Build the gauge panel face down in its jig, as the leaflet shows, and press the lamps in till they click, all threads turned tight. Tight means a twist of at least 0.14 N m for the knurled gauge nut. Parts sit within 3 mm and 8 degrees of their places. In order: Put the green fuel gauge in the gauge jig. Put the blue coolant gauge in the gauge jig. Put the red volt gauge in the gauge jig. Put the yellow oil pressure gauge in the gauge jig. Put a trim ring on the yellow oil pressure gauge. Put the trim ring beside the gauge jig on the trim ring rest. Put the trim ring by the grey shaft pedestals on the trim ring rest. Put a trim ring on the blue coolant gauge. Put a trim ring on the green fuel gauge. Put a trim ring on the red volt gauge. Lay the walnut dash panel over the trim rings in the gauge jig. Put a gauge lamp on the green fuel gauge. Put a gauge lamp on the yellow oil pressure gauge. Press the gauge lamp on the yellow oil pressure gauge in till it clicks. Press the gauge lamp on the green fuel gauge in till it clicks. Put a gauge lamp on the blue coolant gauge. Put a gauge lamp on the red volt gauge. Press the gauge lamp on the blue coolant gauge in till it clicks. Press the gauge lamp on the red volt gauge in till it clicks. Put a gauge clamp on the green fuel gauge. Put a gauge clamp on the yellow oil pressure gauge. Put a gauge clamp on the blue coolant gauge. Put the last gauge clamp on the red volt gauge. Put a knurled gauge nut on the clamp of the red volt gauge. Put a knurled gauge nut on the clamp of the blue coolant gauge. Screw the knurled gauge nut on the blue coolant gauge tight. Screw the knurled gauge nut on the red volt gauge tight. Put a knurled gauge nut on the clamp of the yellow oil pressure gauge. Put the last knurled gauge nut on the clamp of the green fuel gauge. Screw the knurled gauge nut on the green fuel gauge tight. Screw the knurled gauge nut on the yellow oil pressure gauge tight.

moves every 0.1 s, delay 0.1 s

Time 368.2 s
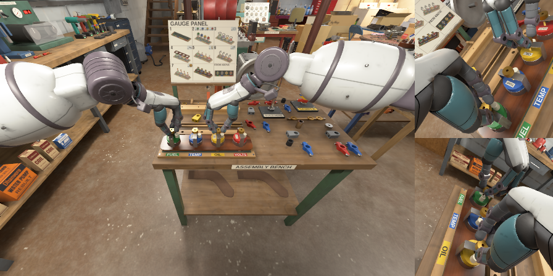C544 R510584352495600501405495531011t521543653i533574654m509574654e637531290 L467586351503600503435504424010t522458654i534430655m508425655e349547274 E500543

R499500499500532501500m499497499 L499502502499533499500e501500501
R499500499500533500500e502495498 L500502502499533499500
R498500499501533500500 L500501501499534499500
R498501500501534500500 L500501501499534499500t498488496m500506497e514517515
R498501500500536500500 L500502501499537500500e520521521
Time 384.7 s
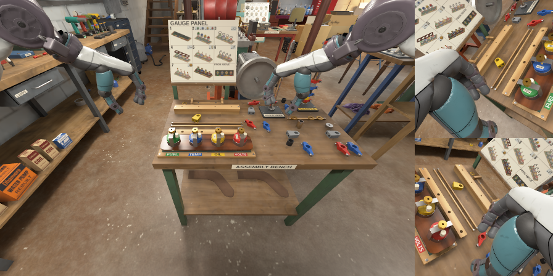C544 R562560352498600500452499588050t521523653i534593654m509593655e662521253 L435561352502600499451500413050t521477653i533407654m509407654e339537257 E500543

R511501501500505499500 L494501500500494501500
hold
R500500500
L499500500
hold
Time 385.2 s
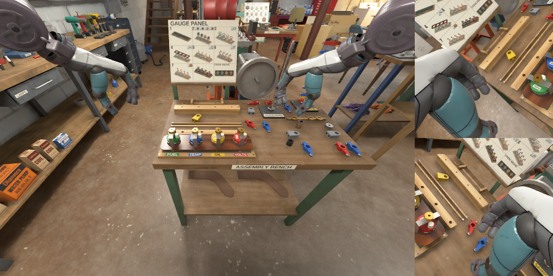C544 R566560352499600500458499591050t521523653i534593654m509593655e663521251 L433561352501600499457500410050t521477653i533407654m509407654e338537256 E500543

L500500500
hold
hold
hold
hold
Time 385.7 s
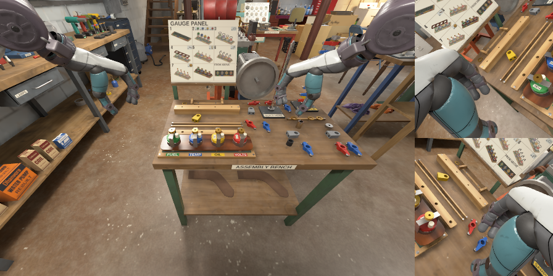C544 R566560352499600500458499591050t521523653i534593654m509593655e663521251 L433561352501600499457500410050t521477653i533407654m509407654e338537256 E500543

hold
hold
hold
hold
hold
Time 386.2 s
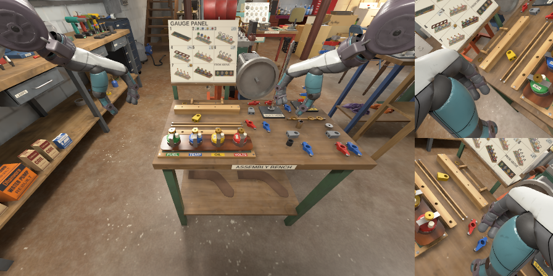C544 R566560352499600500458499591050t521523653i534593654m509593655e663521251 L433561352501600499457500410050t521477653i533407654m509407654e338537256 E500543

done
